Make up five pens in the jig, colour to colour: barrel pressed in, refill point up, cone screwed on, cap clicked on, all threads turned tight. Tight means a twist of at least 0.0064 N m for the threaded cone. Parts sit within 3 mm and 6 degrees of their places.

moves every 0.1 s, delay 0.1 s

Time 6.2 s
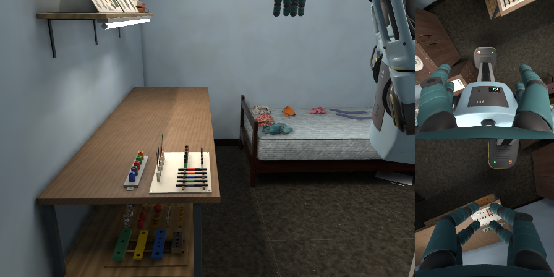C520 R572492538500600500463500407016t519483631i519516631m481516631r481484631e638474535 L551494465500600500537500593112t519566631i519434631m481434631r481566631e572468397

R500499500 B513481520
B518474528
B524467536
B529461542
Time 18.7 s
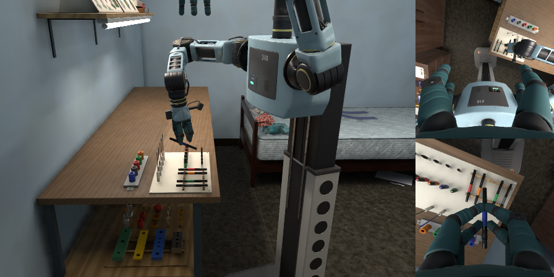C520 R478603545504600501543499410000t519494631i519507631m481511631r481489632e480531619 L492494500500600500468500595112t519566631i519434631m481434631r481566631e552468462

R455470504481470530500
R448481503479471529500
R442490502477471527500
R437498502475471525500
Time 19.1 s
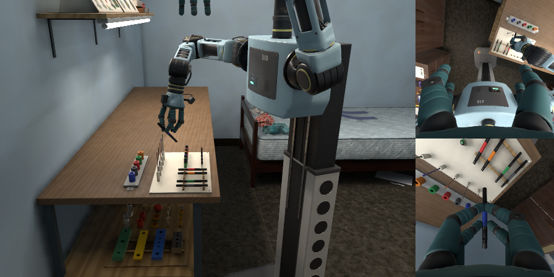C520 R462596545478594476569498428000t519494631i519507631m481511631r481489632e490531632 L492494500500600500468500595112t519566631i519434631m481434631r481566631e552468462

R434505501473471523500
R436513502472473521500
R442522502474476518500
R449529502476480515500
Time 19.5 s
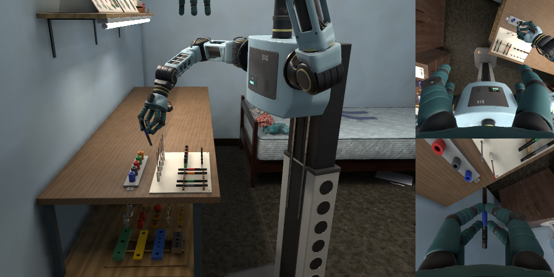C520 R443598544473578443588497453000t519494631i519507631m481511631r481489632e497535638 L492494500500600500468500595112t519566631i519434631m481434631r481566631e552468462

R458541502479484512500
R467552502482488510500
R478556503487493507500
R488552502491496505500
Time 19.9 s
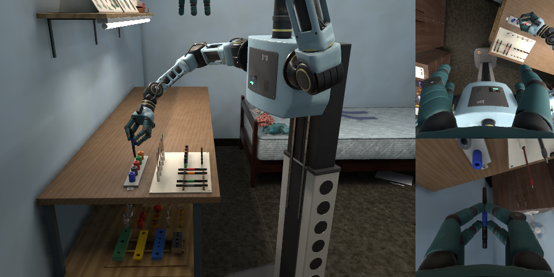C520 R432611544477562425595499469000t519493631i519507631m481511631r481489632e493543634 L492494500500600500468500595112t519566631i519434631m481434631r481566631e552468462

R495537502
R500522500
hold
hold
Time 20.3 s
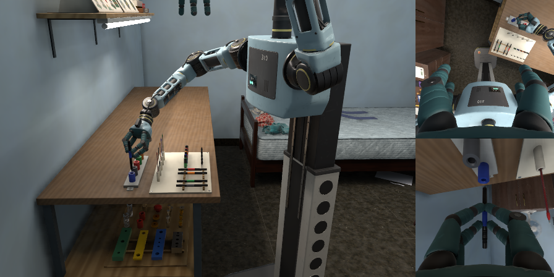C520 R431621545477558422596500471000t519494631i519507631m481511631r481489632e493549631 L492494500500600500468500595112t519566631i519434631m481434631r481566631e552468462

hold
hold
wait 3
R501501501500500501500
R500503502
